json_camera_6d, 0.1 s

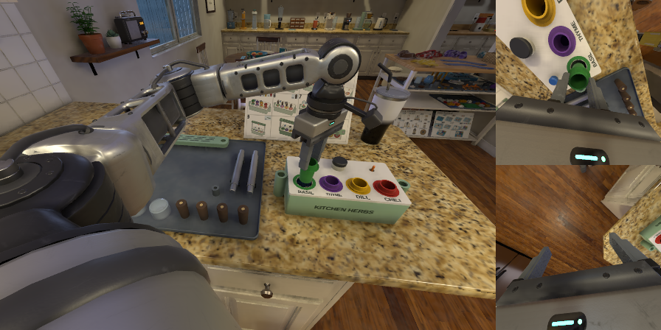R 466 126 2, 0 76 64, -69 -46 55, 110. L 145 -11 452, 0 76 65, -78 40 -48, 34. Base. Head 46 40. Camera 438, 0 -77 -64
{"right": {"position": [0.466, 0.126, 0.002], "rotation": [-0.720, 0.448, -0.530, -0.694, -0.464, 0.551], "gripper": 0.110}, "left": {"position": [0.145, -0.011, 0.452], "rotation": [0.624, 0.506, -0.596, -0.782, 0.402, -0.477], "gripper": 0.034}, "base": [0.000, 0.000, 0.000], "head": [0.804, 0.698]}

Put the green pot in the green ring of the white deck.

{"right": {"position": [0.466, 0.126, 0.002], "rotation": [-0.720, 0.447, -0.530, -0.694, -0.464, 0.551], "gripper": 0.110}, "left": {"position": [0.145, 0.005, 0.465], "rotation": [0.624, 0.510, -0.592, -0.782, 0.397, -0.481], "gripper": 0.025}, "base": [0.000, 0.000, 0.000], "head": [0.804, 0.698]}
